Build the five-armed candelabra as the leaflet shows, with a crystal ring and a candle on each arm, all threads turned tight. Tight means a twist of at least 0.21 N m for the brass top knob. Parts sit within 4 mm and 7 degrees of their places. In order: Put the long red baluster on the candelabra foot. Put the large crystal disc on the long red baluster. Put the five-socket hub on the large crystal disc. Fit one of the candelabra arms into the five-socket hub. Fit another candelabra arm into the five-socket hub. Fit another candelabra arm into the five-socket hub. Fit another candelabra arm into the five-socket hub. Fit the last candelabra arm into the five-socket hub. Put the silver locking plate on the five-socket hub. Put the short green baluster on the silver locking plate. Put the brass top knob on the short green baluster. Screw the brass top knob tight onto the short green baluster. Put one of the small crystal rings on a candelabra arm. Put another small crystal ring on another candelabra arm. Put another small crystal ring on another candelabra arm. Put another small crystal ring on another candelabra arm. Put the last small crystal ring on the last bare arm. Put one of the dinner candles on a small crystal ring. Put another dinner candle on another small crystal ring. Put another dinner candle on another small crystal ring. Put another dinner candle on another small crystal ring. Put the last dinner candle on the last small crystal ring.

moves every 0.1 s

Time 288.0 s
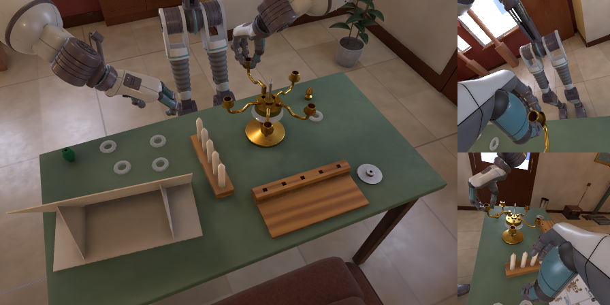C552 R450669428506594533598500482064t522516653i533600655m509600654e337568467 L518675488501600501570500429017t520465653i534427654m509428654e622591524

hold
hold
L501504501499499501500
L501508501499498502500
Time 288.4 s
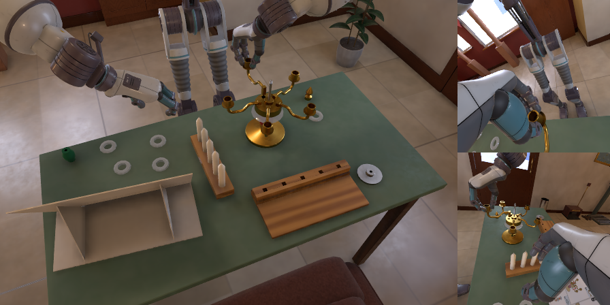C552 R450669428506594533598499482064t522516653i533600655m509600654e337568467 L518676488500600500571500430017t520465653i534427654m509428654e623591524

L501510502499498502500
L500508501499498501500
L499506501
Lt504479494
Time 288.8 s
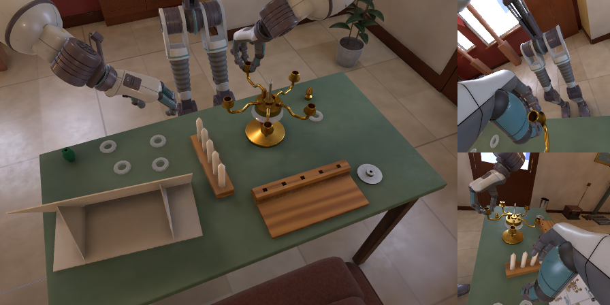C552 R450669428506594533598499482064t522516653i533600655m509600654e337568467 L518680489499600499573500431017t520465653i534427654m509428654e623594526

L500502501
L502501501
L501501501
L499501500
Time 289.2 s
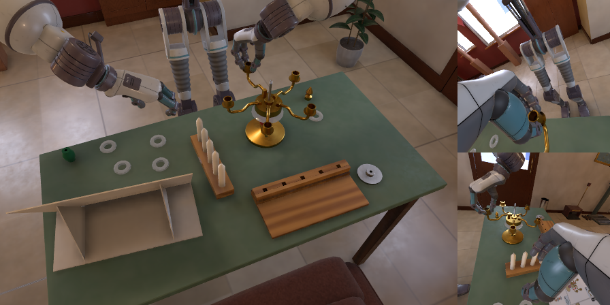C552 R450669428506594533598500482064t522516653i533600655m509600654e337568467 L518680489499600499572500431017t521465653i534427654m509428654e624594526

L499502499
hold
L501501500
hold
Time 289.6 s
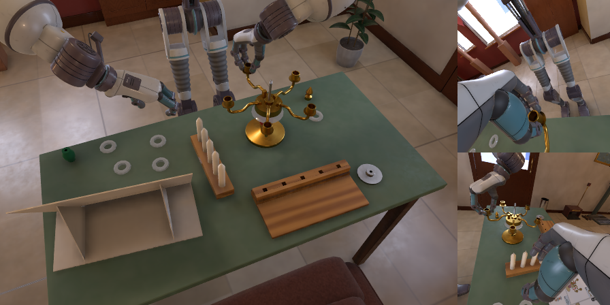C552 R450669428506594534598499482064t522516653i533600655m509600654e337568467 L518681489499600499572500431017t521465653i534427654m509428654e623595526

hold
L500500500
hold
hold
L500503500e499498498
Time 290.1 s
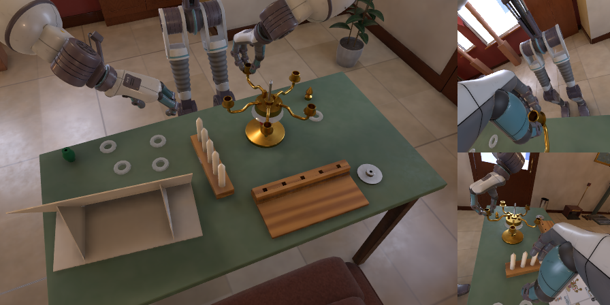C552 R450669428506594534598500482064t522516653i533600655m509600654e337568467 L518681489499600499572500431017t521465653i534427654m509428654e623595526

L500506500501501499500
L501508500
L500507499501501499500
Li497513495m500508497
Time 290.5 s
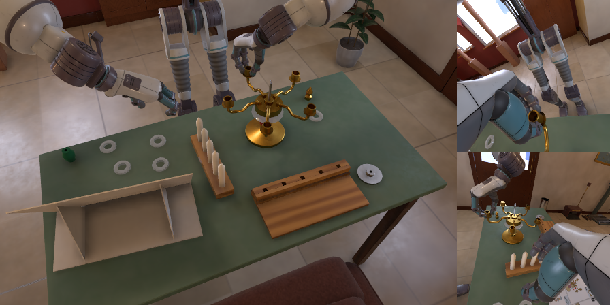C552 R450669428506594533598500482064t522516653i533600655m509600654e337568467 L518685489500600501571501430017t521465653i534427654m509428654e622596524

hold
hold
hold
L500500500
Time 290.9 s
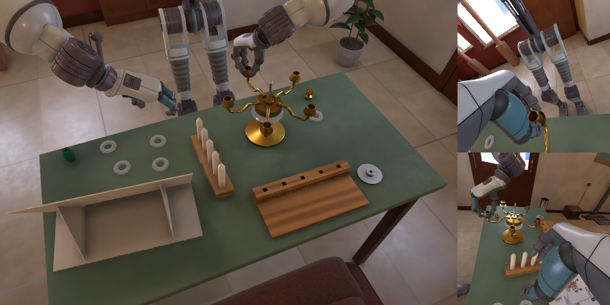C552 R450669428506594533598499482064t522516653i533600655m509600654e337568467 L518685489500600501571500430018t521465653i533427654m509428655e622596524

hold
hold
hold
hold
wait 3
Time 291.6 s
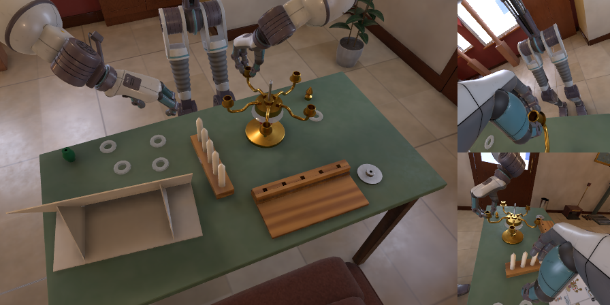C552 R450669428506594533598500482064t522516653i533600655m509600654e337568467 L518685488500600501571500430018t521465653i533427654m509428655e622596524

hold
hold
hold
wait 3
Lt503482495i498511496m499507497
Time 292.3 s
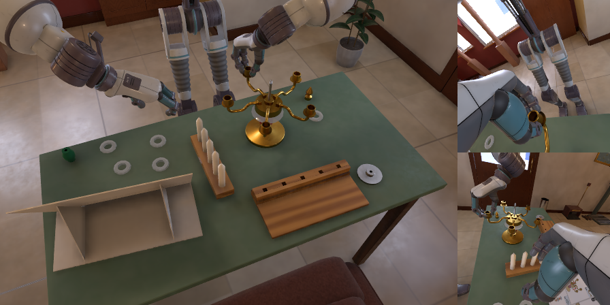C552 R450669428506594533598499482064t522516653i533600655m509600654e337568467 L518685488500600501571500430018t521465653i533427654m509428655e622596524

Lt501492499i499505499m500503499
Lt500501500i500499500m501500500
Lm500499500
hold
Lt500500499i500499500m500499500
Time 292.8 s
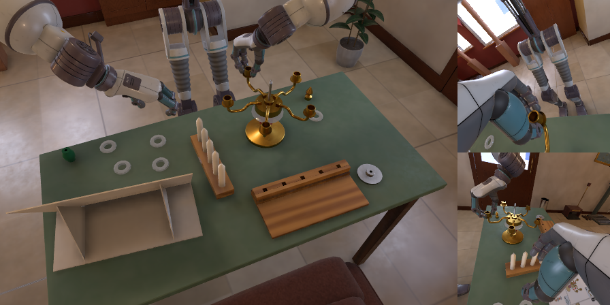C552 R450669428506594533598499482064t522516653i533600655m509600654e337568467 L518685489500600501571500430022t521468653i533425655m509426655e622596524

Lt500502500i500498500m500498500
Lt500505500i500493500m500492500
Lt500508500i500487499m500486499
Lt500508500i500485499m500487499
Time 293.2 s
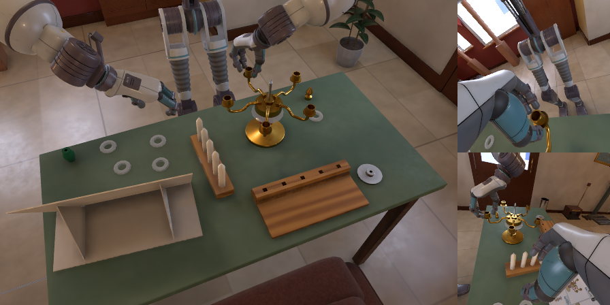C552 R450669428506594533598499482064t522516653i533600655m509600654e337568467 L518685489500600501571500430039t521474653i533414654m509415654e622596524

Lt500504500i500492500m500492500
Lt501500500i500498500
hold
Lt500498500i500501500
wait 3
L500494500
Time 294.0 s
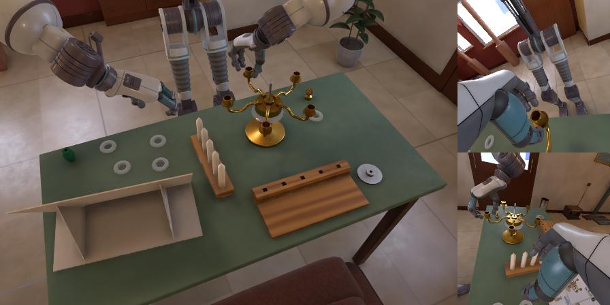C552 R450669428506594533598500482064t522516653i533600655m509600654e337568467 L518685488500600501571500430044t521474653i533410654m509410655e622596524

L500486500
L500478500
L500473500e502485502
L500471500e502483501
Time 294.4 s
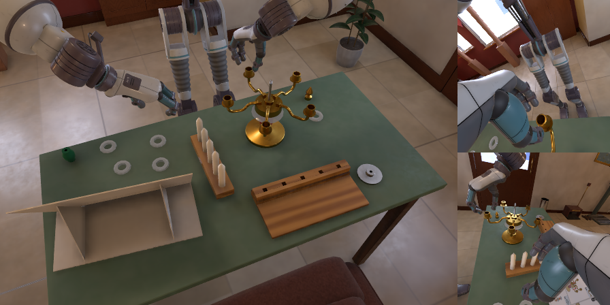C552 R450669428506594534598500482064t522516653i533600655m509600654e337568467 L518677489500600501571500430044t521474653i533410654m509410655e623592525

L500472500e502485502
L500479501e502490502
L501484499
L501492500
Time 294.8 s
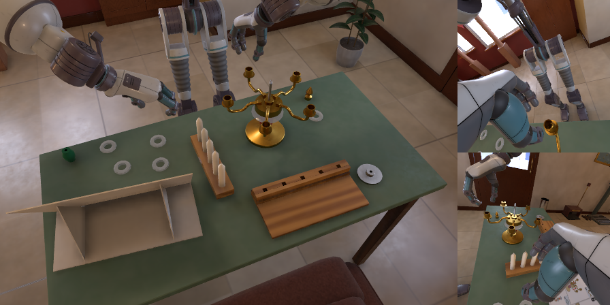C552 R450669428506594533598499482064t522516653i533600655m509600654e337568467 L518667489500600500571500430044t521474653i533410654m509410655e624587526

L500497500
hold
hold
hold
Lt500502501i499496501m499503499
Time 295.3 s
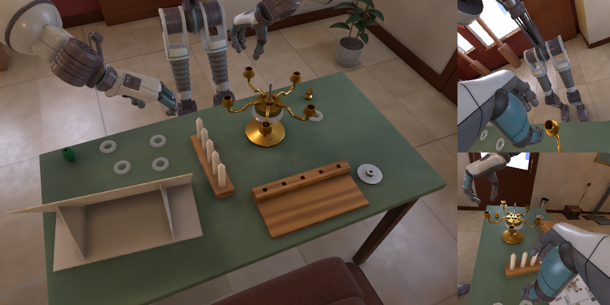C552 R450669428506594533598499482064t522516653i533600655m509600654e337568467 L518666489500600501571500430044t521474653i533410654m509410655e624587526

Lt500513503i497484503m498518488
Lt500527502i494476502m498533465
Lt501532499i492472499m500528451
Lt501525496i493477496m501514456
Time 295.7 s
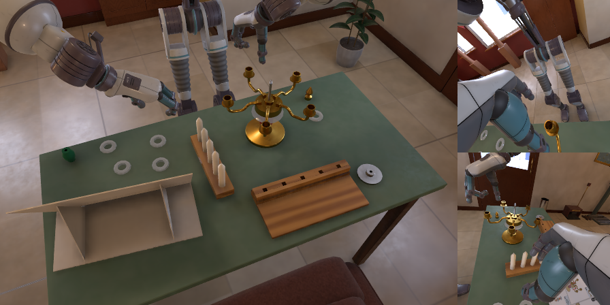C552 R450669428506594533598499482064t522516653i533600655m509600654e337568467 L518666489500600501571500430072t521505654i526379656m508445609e624587526

Li494487496m501501478
Lm501501490
L500500500500501500500
hold
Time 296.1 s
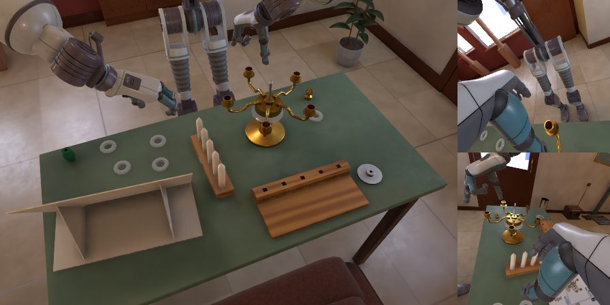C552 R450669428506594533598499482064t522516653i533600655m509600654e337568467 L518666489500600501571500429084t522513652i522372653m509446593e624587526

Lm500500499
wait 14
L506500496501496500500t500492502i500502501
L512501490501493500500t500489501i500506501
L519501485502489500500t500487501i500509501
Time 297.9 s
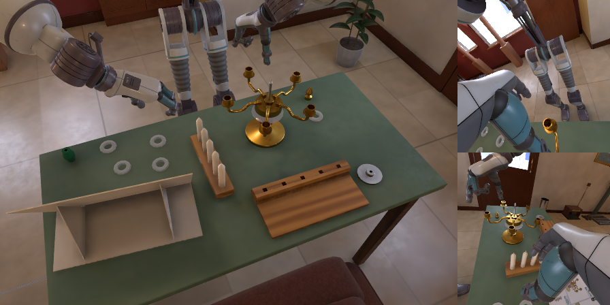C552 R450669428507594533598499482064t522516653i533600655m509600654e337568467 L520666487500600502574501433075t522507653i522376654m509446593e625587528

L523502482503486499500t500489500i500509500e508498514
L527502478503484499500t500490500i500509500e508497515
L529502476503483499500t500489500i500510500e508499516
L531503475504482499500t500490497i500510500e508500516
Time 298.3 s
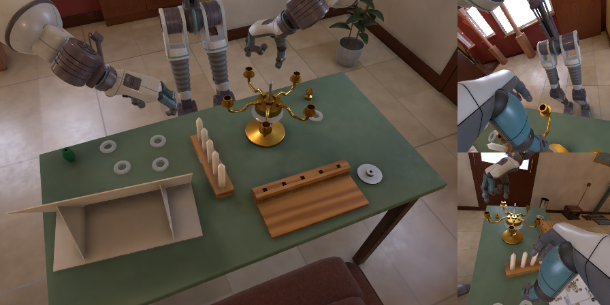C552 R450669428506594533598499482064t522516653i533600655m509600654e337568467 L531667478500600506587503451055t522493653i522389655m509446593e628587534

L531503476504481499500t501490490i500511494e507500514
L532503475503481498500t502489483i501510489e507500513
L532503475503481498500t502492484i502509485e506500512
L531502475503482499500i503508487e504500510
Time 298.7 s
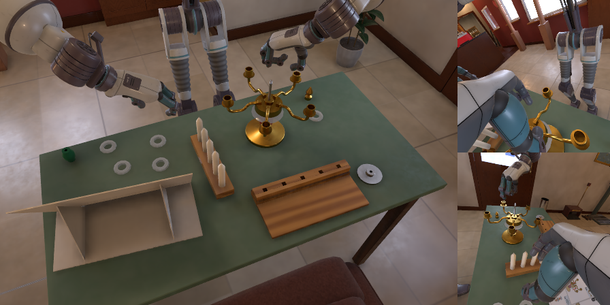C552 R450669428506594533598500482064t522516653i533600655m509600654e337568467 L545668468500599513597503477032t524478637i523404643m509446593e631587539

L531503475503482499500t500496496i501504492e503500509
L531506476503482499500i501503497e503501507
L532509476503481499500t500497499i500501501m500500499e503502506
L532511475503481499500t500502500i500502500m499500500e502504505
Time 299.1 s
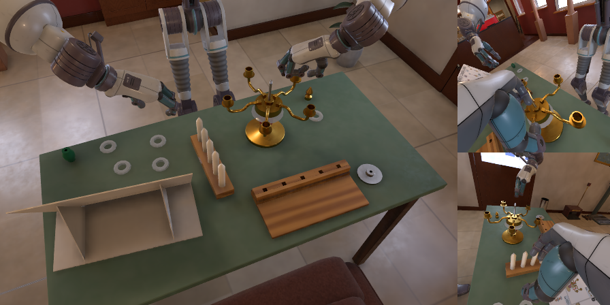C552 R450669428506594534598500482064t522516653i533600655m509600654e337568467 L558670458496598518600503504026t524474633i525409636m509446593e632587542

L532511475503481500500t500501501m500500501e501505504
L532514476503482500500t500496499i501506497m500500499e500506502
L532518476503482500500t500498500i500500499m501500500e500508501
L532520475502481501500e499509499
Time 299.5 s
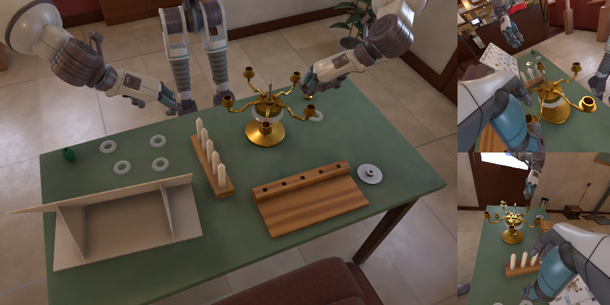C552 R450669428506594533598500482064t522516653i533600655m509600654e337568467 L571676448491597521595502531022t524472633i525413634m509446592e632590543

L532523475502481501500m500500501
L532525476502481501500
L532527476502481502500
L532530476502482502500e496516493
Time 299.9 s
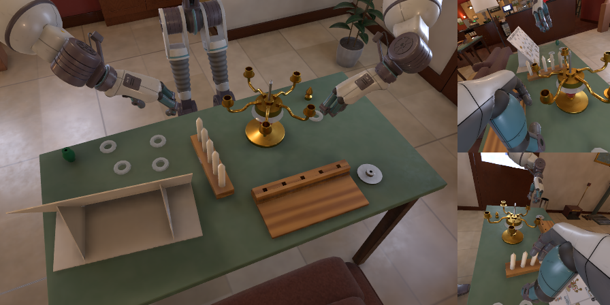C552 R450669428506594533598500482064t522516653i533600655m509600654e337568467 L585686438482596522583503556025t524473633i525410635m509446593e631596541

L532531476502482502500e494516491
L532532476502481502500e493518490
L532531476502481502500e492519490
L531533477502481502500e490521488
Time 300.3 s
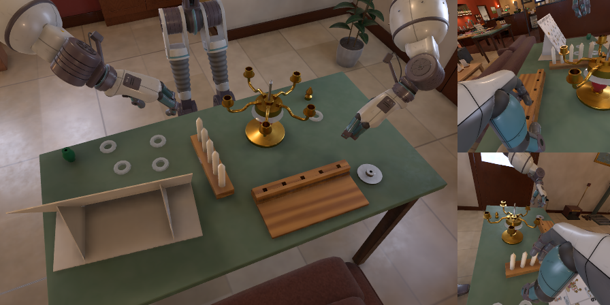C552 R450669428506594533598499482064t522516653i533600655m509600654e337568467 L598699428472594520565503576025t524473633i525410635m509446593e627603536

L531533477502482501500e489527489
L531531476502482501500e486530489
L530532478502482501500e484533488
L526527480501484501500e484529489
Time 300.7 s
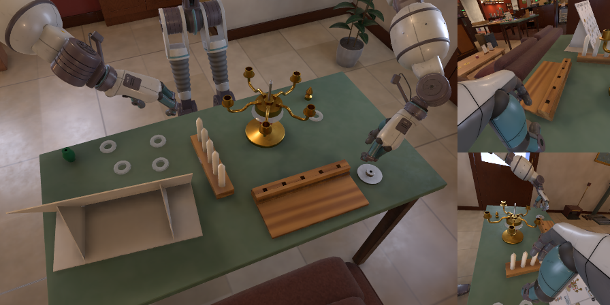C552 R450669428506594533598500482064t522516653i533600655m509600654e337568467 L611712418465592516543501590025t524473633i525410635m509446593e621616531

L521523484501487501500
L515519488501490501500
L511513491500493500500
L505507495500496499500
